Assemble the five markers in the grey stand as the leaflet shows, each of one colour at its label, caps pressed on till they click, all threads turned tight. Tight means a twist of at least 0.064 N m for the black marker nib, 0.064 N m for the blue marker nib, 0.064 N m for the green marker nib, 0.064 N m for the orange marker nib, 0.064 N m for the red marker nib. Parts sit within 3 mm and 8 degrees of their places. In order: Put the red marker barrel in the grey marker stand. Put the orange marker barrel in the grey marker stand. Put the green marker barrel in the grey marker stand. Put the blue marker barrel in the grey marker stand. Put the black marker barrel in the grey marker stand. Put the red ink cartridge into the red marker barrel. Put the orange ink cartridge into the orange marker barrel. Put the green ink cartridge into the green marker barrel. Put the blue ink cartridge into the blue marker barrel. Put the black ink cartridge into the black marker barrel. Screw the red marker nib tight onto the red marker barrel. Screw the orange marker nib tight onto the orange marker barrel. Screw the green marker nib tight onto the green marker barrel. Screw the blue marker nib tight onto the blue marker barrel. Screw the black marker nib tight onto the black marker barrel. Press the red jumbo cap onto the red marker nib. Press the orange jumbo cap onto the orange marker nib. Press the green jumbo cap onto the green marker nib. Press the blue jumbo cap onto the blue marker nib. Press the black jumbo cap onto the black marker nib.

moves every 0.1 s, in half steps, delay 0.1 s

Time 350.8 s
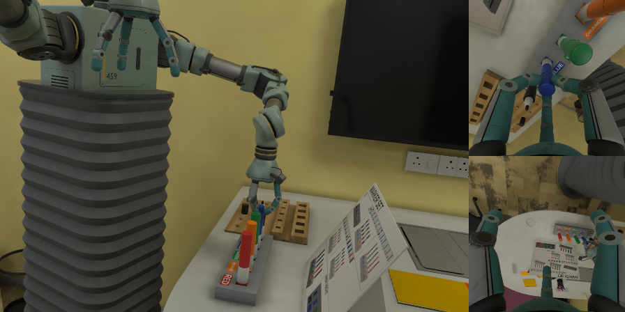C512 R448506448500600500554500584142t500418647i571541647m429541647e392469411 L523598520500600500441500419018t500517645i515492645m486492644e527514586

hold
hold
L497502503t500488494i483510491m517510491
L499498504t500500499i499500500m501500500
Lt500501500i501499500m499499500
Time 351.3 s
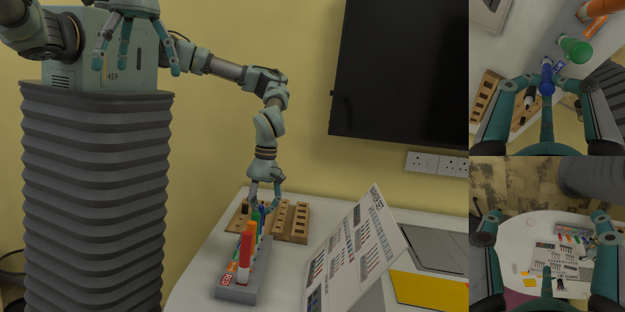C512 R447506448500600500554501584142t500418647i571541647m429541647e392469411 L523597520500600500441500419019t500518645i515492645m485492645e527514586

L499500504t500502500i502499500m498499500
Lt500503500i502498500m498499500
L497496503t500508500i507496500m493496500
L498478501t500509501i508495501m492495501
L499456504t500506501
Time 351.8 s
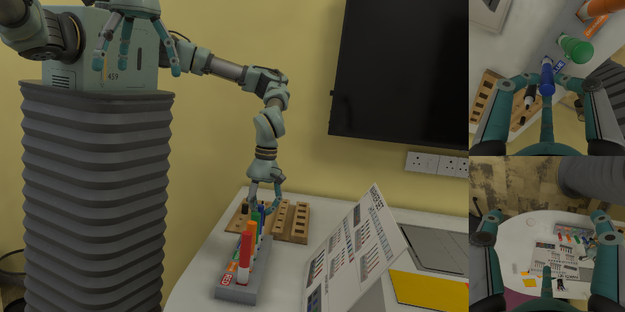C512 R448506448500600500554501584142t500418647i571541647m429541647e392469411 L523597521499600500441500419031t500524645i520488646m480489645e527513586

L499428512
L496416528
L495436561
L494472594
L494510615
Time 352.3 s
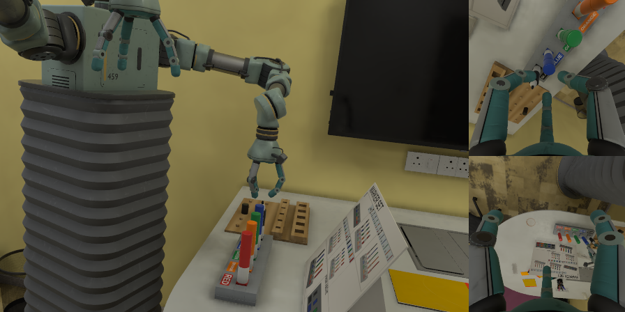C512 R448506448500600500554500584142t500418647i571541647m429541647e392469411 L522584527500600500441500419041t500529646i525485647m475486646e529504597

L493528619
L493540617
L492544614
L492544612
L492544612
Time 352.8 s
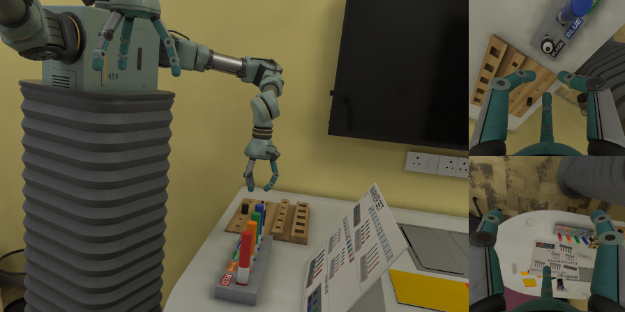C512 R448506448500600500554501584142t500418647i571541647m429541647e392469411 L521591554500600500441500419042t500529646i525485647m475486646e523507622

L492544612
L492544612
L492544612
L493544610
L492546612
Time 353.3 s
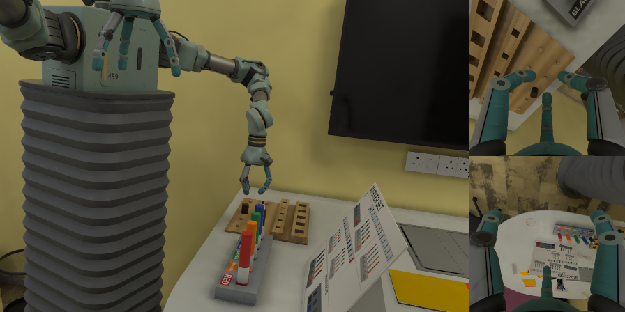C512 R448506448500600500554501584142t500418647i571541647m429541647e392469411 L520602580499600500441500419042t500529646i525485647m475486646e512508642

L491546610
L492546600
L493548588
L494546563
L497540541499500498500
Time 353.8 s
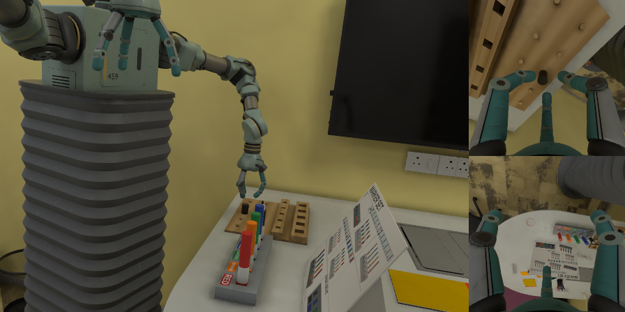C512 R448506448500600499554501584142t500418647i571541647m429541647e392469411 L519613603499600500441500419042t500529646i525485647m475486646e503507653

L497524518
L498508506
hold
hold
hold
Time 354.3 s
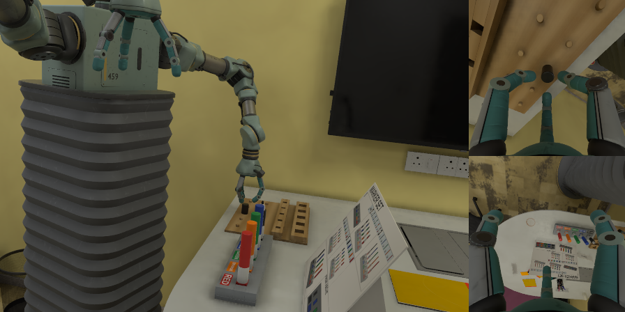C512 R448506448500600499554501584142t500418647i571541647m429541647e392469411 L519618607500600500441500419042t500529646i525485647m475486646e502508653

hold
L497496497
hold
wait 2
L498518499
L498538499
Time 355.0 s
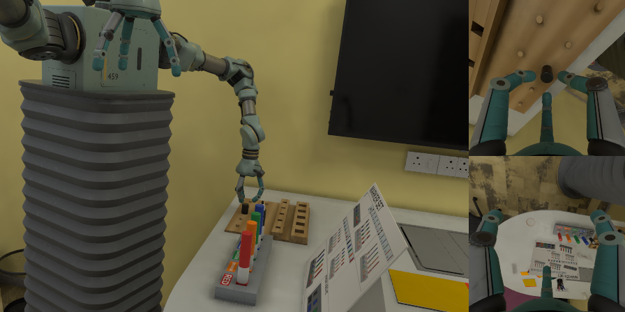C512 R448506448500600499554501584142t500418647i571541647m429541647e392469411 L519618606500600500441500419042t500529646i525485647m475486646e503509653

L498546501
L498536499
L498520501
hold
hold
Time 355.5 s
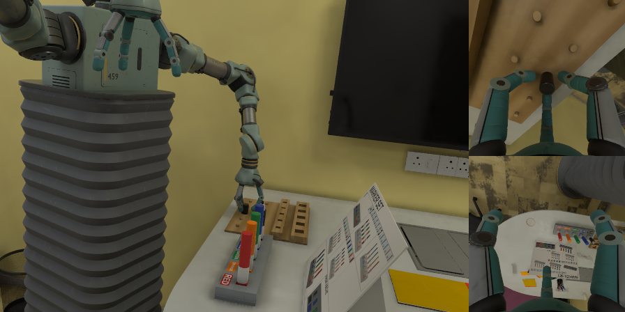C512 R448506448500600499554501584142t500418647i571541647m429541647e392469411 L519626606500600500441500419042t500529646i525485647m475486646e505513650

hold
hold
Lt500497500i496502500m503502500
Lt500496500i496503500m504502500
Li496503500
Lt500496500i496503500m504502500
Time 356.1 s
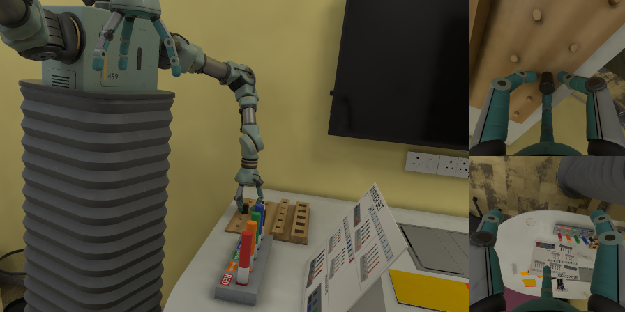C512 R448506448500600499554501584142t500418647i571541647m429541647e392469411 L519626606500600500441500419035t500526646i522487647m478487646e505513650

Lt500496500i496502500m504502500
Lt500496500i495502500m504502500
Lt500496500i495502500m504502500
Lt500496500i495503500m504502500
Lt500496500i495503500m504502500
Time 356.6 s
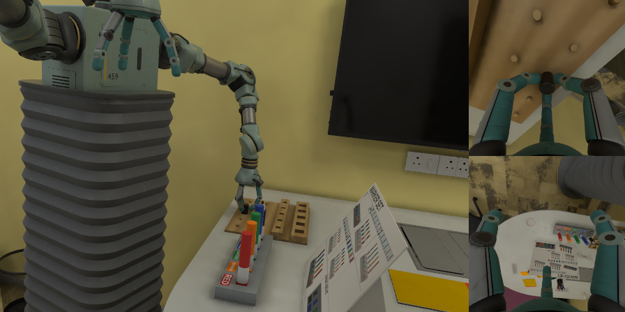C512 R448506448500600499554501584142t500418647i571541647m429541647e392469411 L519626606500600500441500419024t500520646i517490647m483490646e504513650

Lt500497499i494504497m505503498
Lt500487493i482511488m518511489
Lt500477487i471517478m529517479
Lt500474485i469518475m531518476
Lt500475485
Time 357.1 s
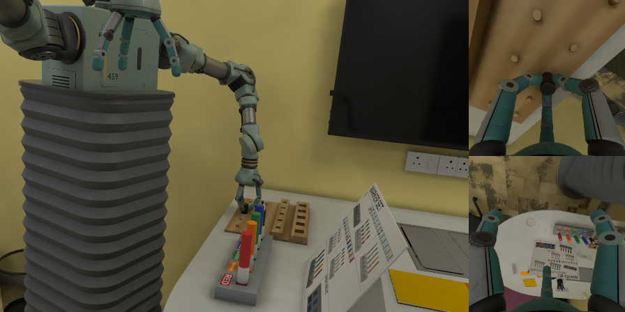C512 R448506448500600499554501584142t500418647i571541647m429541647e392469411 L519626606500600500441500419019t500518646i514492646m485491646e504513650

hold
hold
L498474499i469517476e501484502
L499448498
L500416487
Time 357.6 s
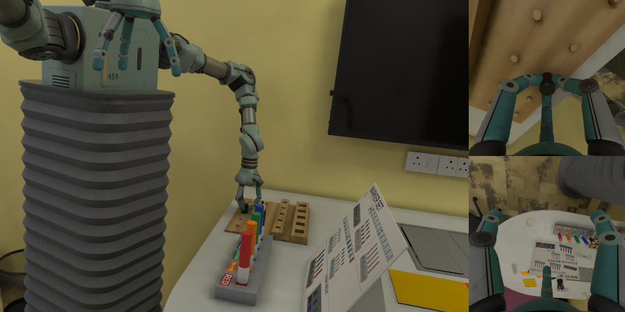C512 R448506448500600499554501584142t500418647i571541647m429541647e392469411 L519624606500600500441500419018t500518645i514492646m485491646e504510651

L500402473
L503402447
L506412421
L509428396
L513442385
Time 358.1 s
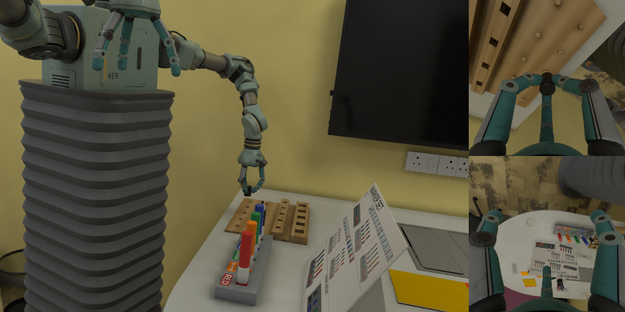C512 R448506448500600499554501584142t500418647i571541647m429541647e392469411 L520604595501600499441500419018t500518645i514492646m485491646e506505651

L512452381502500501500
L512456381e565504404
L510458380e563500398
L512456381e557496396
L510458380e551498390
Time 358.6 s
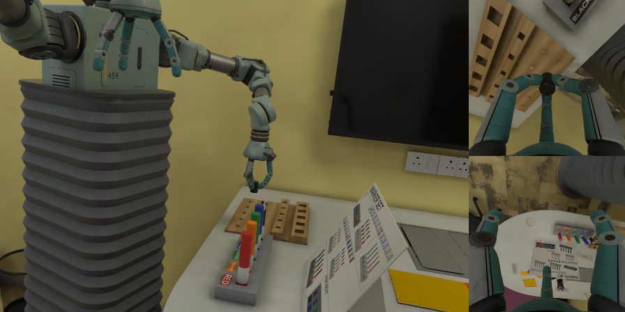C512 R448506448500600499554501584142t500418647i571541647m429541647e392469411 L523593568500600500441500419018t500518645i514492646m485491646e519506630

L512458381e544494392
L510466386
L509476396
L506492421
L505506445
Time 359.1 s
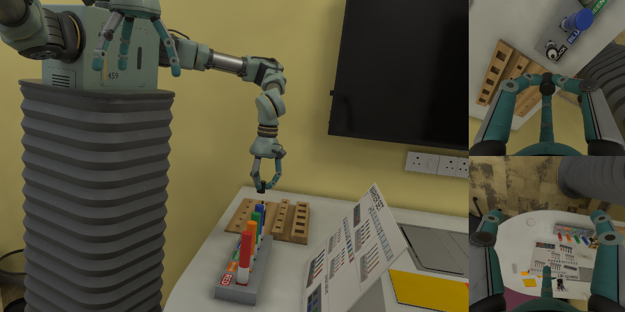C512 R448506448500600499554501584142t500418647i571541647m429541647e392468411 L526586542500600501441501419018t500518645i514492646m485491646e527505607

L501510473
hold
hold
hold
hold
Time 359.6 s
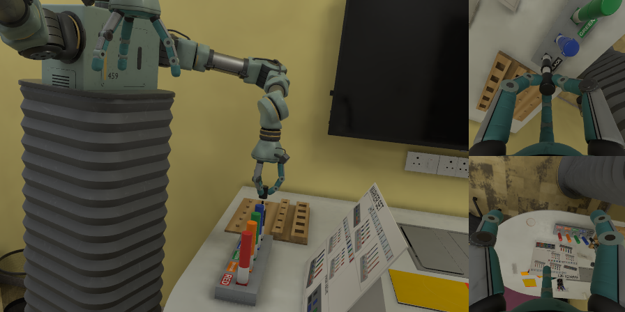C512 R448506448500600500554501584142t500418647i571541647m429541647e392468411 L526588536500600500441500419018t500518645i514492646m485491646e528506603

hold
hold
L499498502
L499498504
hold
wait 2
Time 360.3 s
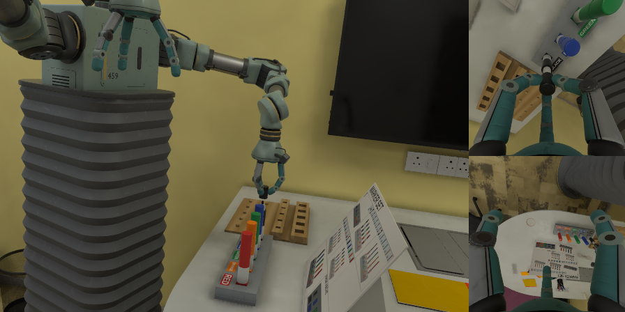C512 R448506448500600500554501584142t500418647i571541647m429541647e392468411 L526588537500600500441500419018t500518645i514492646m485491646e527506604

L499502504
L499508504
L499520504
L498530501
L498532501
L498530501
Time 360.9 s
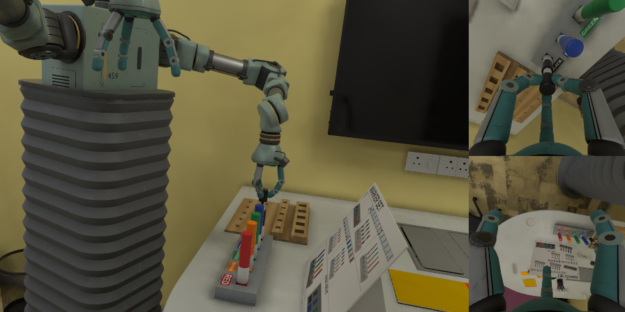C512 R448506448500600500554501584142t500418647i571541647m429541647e392469411 L526592537500600500441500419018t500518645i514492646m485491646e527509603

L498526501t500476486i469516476m529519476
L497524503
L499520502
L499520502
L497524503
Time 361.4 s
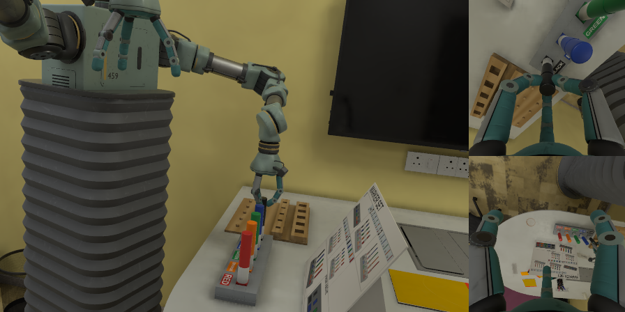C512 R448506448500600500554501584142t500418647i571541647m429541647e392468411 L526597537500600500441500419018t500518645i513491645m485492645e527512602

L497528503i471517478m530518478
L496530505i471518477m531517478
L498530506
hold
hold
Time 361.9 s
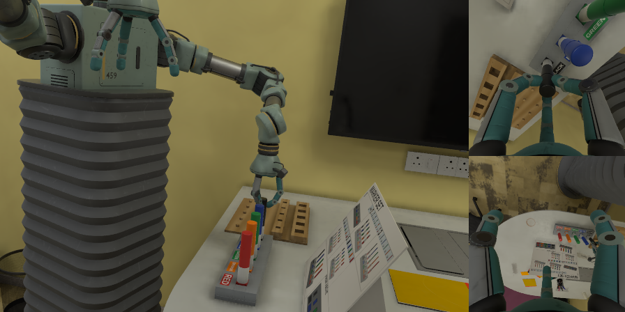C512 R447506448500600500554500584142t500418647i571541647m429541647e393469411 L527598536501600500441500419018t500517645i513491644m484491645e526513602

L496516507
L496506507
L496504507
L496504505499500502500
hold
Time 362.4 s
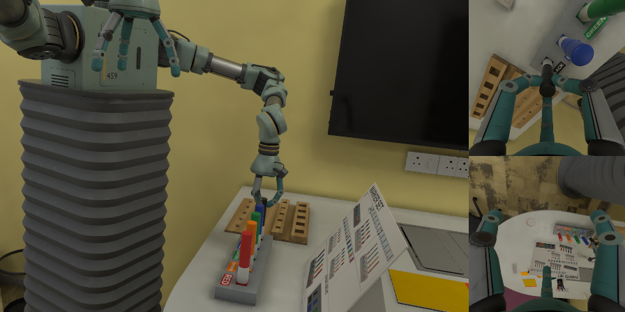C512 R448506448500600500554501584142t500418647i571541647m429541647e392469411 L527598537500600500441500419018t500517645i513491644m484492645e527512602

hold
L496502505t500482491i477514485m525514485
L497500503t500494497i492505496m509505496
L497500503t500501500i501500500m499500500
L497500503t500502500i501499500m499499500
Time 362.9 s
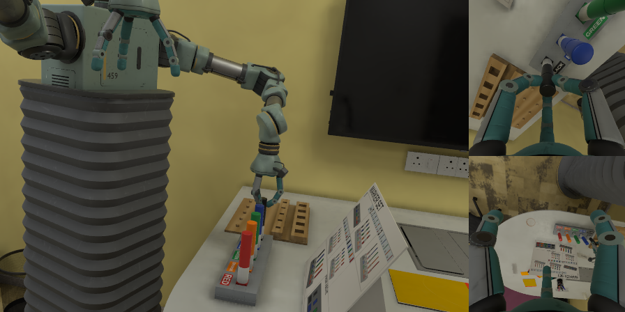C512 R448506448500600500554501584142t500418647i571541647m429541647e392469411 L526598537500600500441500419019t500518645i514491645m483491646e527512603

Lt500503500i502498500m498498500
L497496503t500503500i503498500m497498500
L498480501t500513500i513493500m490493500
L498456501t500511501i513494501m490494501
L498426501i510495501
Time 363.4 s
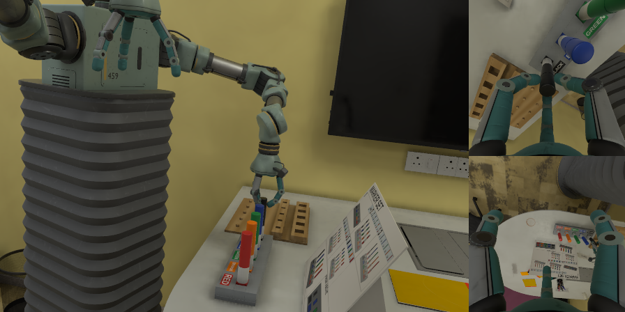C512 R448506448500600500554501584142t500418647i571541647m429541647e392468411 L526596537500600500441500419036t500527646i521487645m477487646e527511603

L496402501
L478392504
L455394510t500501500
L433414516
L424434518
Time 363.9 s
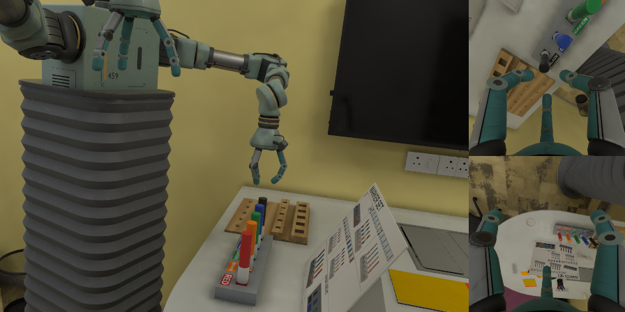C512 R448506448500600500554501584142t500418647i571541647m429541647e392468411 L522575538500600499441500419049t500533646i528484646m472484647e528498607

L431454515
L447466512
L469482508
L486492504
hold
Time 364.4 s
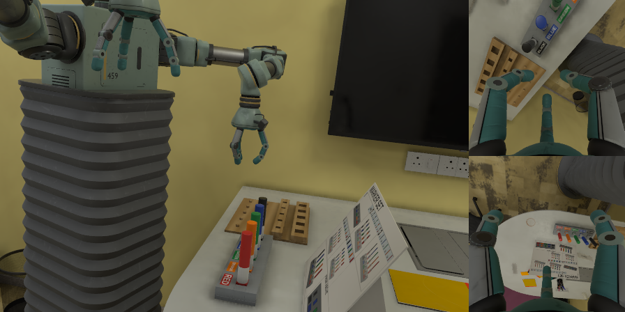C512 R448506448500600500554501584142t500418647i571541647m429541647e392468411 L509566541500600500441500419049t500533646i528484646m472484647e528496608

hold
hold
hold
L498498501
hold
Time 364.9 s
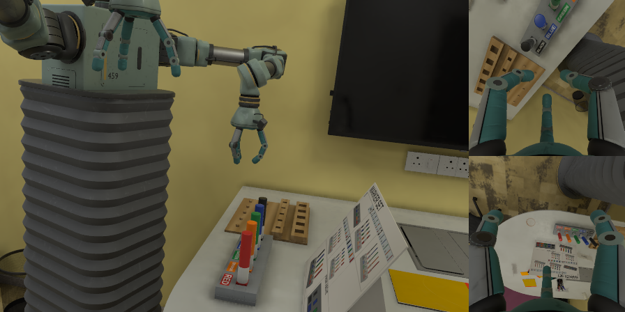C512 R448506448500600500554501584142t500418647i571541647m429541647e392468411 L509566541500600500441500419049t500533646i528484646m472484647e528495608

hold
hold
hold
hold
hold
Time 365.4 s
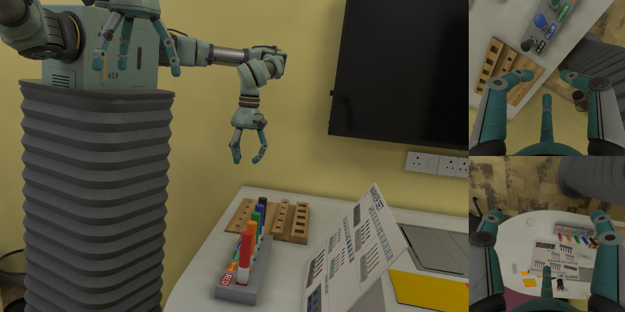C512 R448506448500600500554501584142t500418647i571541647m429541647e392468411 L509566541500600500441500419049t500533646i528484646m472484647e528496608

done
